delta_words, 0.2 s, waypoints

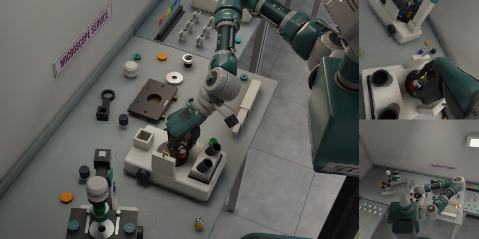R 59 1090 896, 0 100 -1, -93 -1 -37, 13, tips 13 27 124, 18 66 124, 6 45 66, -10 42 58, -22 40 52. Base. Camera 1186, 4 73 68, 100 -5 0

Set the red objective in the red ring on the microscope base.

R right 0 close 7t488505500i512495500m500500502r500500501l501500502 B500500500
